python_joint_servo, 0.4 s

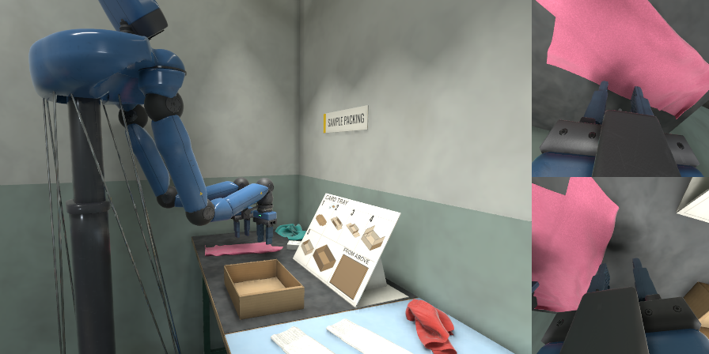R joints -12 13 93 0 -106 2, 505 -125 71, 0 0 -100, 17 -99 0, 40. L joints -23 15 89 0 -103 -69, 492 44 61, 1 0 -100, -100 2 -1, 40. Torso joints 722. Base. Camera -213 -1199 462, 56 83 -10, 83 -56 -1
right.servo_j([-0.211, 0.233, 1.622, 0.000, -1.858, 0.038])
right.gripper.move(0.040)
left.servo_j([-0.396, 0.256, 1.558, 0.001, -1.806, -1.196])
left.gripper.move(0.040)
torso.move(0.722)
base.move(0.000, 0.000, 0.000)

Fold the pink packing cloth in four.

right.servo_j([-0.231, 0.260, 1.584, 0.008, -1.848, 0.167])
left.servo_j([-0.346, 0.147, 1.731, 0.000, -1.877, -0.981])
